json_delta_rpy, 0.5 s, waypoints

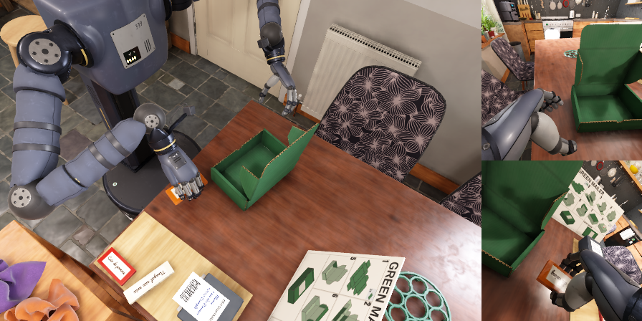R 459 -178 865, 0 0 -100, 98 -19 0, 45, tips 16 19 124, 21 80 125, 4 79 125, -13 79 122, -27 76 109. L 494 204 888, 2 -57 -82, -100 -7 2, 75, tips 15 -2 124, 21 -92 126, 4 -92 125, -13 -92 122, -27 -93 108. Base. Camera 775 -443 1612, -28 47 -84, 81 59 6

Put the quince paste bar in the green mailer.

{"right": {"position": {"x": 15.2, "y": 117.0, "z": -0.2}, "rotation": {"roll": 0.1, "pitch": 0.1, "yaw": 0.3}, "grip": 0.32, "thumb": {"thumb_x": -1.0, "thumb_y": 15.0, "thumb_z": -3.0}, "index": {"index_x": -0.5, "index_y": -9.9, "index_z": -1.1}, "middle": {"middle_x": 0.2, "middle_y": -4.7, "middle_z": -0.5}, "ring": {"ring_x": 0.2, "ring_y": -1.6, "ring_z": 0.3}, "little": {"little_x": 0.0, "little_y": 0.5, "little_z": 0.4}}, "left": {"position": {"x": -0.4, "y": 0.0, "z": -0.9}, "rotation": {"roll": -0.1, "pitch": 0.0, "yaw": 0.2}, "grip": 0.79, "index": {"index_x": 0.0, "index_y": 0.2, "index_z": 0.0}, "middle": {"middle_x": 0.0, "middle_y": 0.1, "middle_z": 0.0}, "ring": {"ring_x": 0.0, "ring_y": -0.1, "ring_z": 0.0}, "little": {"little_x": 0.0, "little_y": -0.1, "little_z": 0.3}}, "base": {"forward": 0.2, "left": 0.0, "turn_left": 0.0}}
